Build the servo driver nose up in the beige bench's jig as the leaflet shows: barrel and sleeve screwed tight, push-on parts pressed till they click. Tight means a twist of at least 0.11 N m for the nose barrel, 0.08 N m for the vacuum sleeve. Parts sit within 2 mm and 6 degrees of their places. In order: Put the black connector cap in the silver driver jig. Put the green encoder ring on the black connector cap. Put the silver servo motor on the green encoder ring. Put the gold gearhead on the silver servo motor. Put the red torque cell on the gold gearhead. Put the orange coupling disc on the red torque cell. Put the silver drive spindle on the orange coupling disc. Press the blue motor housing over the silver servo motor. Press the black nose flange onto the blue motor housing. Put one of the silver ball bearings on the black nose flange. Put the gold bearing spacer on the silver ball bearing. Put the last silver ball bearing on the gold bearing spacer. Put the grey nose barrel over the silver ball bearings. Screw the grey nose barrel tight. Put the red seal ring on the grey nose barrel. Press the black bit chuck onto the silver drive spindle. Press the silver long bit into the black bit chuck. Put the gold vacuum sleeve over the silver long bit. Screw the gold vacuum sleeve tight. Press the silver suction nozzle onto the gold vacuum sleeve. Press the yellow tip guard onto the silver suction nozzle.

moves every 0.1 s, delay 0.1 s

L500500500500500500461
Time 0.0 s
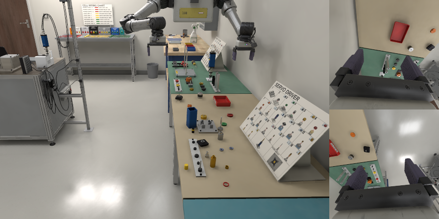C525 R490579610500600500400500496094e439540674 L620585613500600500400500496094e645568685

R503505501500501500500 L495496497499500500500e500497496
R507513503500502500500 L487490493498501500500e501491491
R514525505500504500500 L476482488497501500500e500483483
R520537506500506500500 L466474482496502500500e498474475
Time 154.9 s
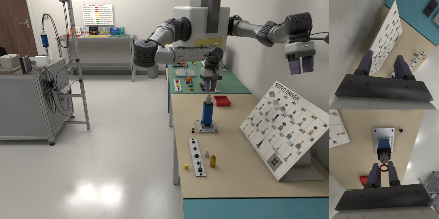C525 R557605530500600500402500481020e479553505 L631564469516593468408502460055e633541562

R500503500
R500506500
R500511500
R500514500
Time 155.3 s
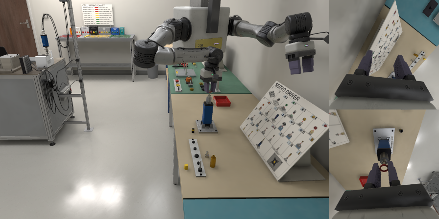C525 R557608530500600500402500481020e479555506 L631564469516593468408502460055e633541563

R500515500
R500513500
R500509500
R500506500
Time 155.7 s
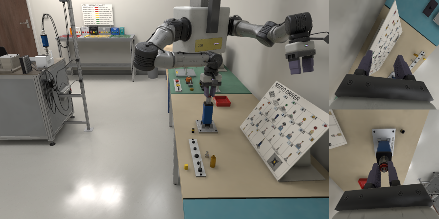C525 R557613530500600500402500481020e479558506 L631564469516593468408502460055e633541563

hold
hold
R500501500500500500513
hold
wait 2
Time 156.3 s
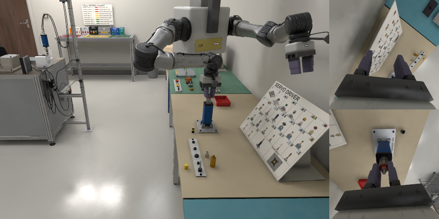C525 R557614530500600500402500481022e479558506 L631564469516593468408502460055e633541563

hold
hold
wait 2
R500489500
R498478498
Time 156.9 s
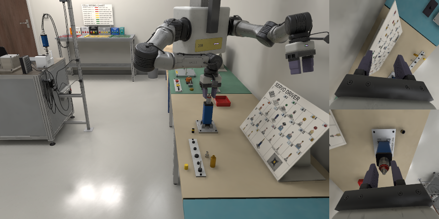C525 R557614530500600500402500481033e479557506 L631564469516593468408502460055e633541563

R488473492
R478478485
R473503481
R473531481500500500495
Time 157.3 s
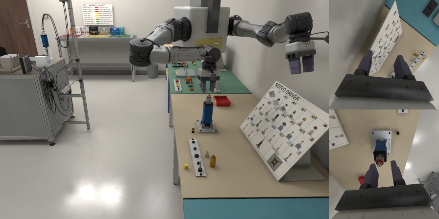C525 R551604525500600500402500481033e469552510 L631564469516593468408501460055e633541563

R477546484e476510514
R480551486e485512511
R484552488e492515508
R487553491e497515505
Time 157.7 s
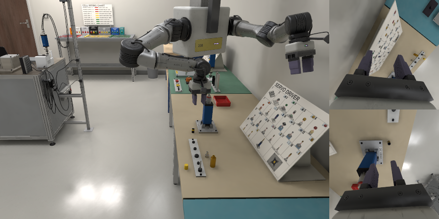C525 R541624518500600500402500481031e462558515 L631564469516593468408502460055e633541563

R491552494
R495548496
R498535499
R499521500
